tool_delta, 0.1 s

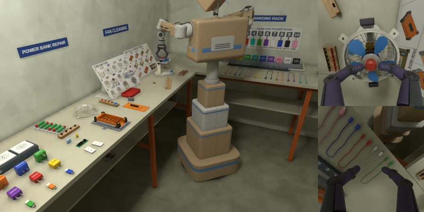R 611 540 2162, 0 100 0, -96 0 -27, 52, tips 0 -35 146, 0 34 147. L 10 584 2197, 0 100 0, -91 0 41, 30, tips 0 24 130, 0 -23 130. Base. Camera 1587, -2 46 89, 100 4 0

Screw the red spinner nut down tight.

R500500500t500500500i500500500 L501500501500501441501t500500500i500500500 B500500500
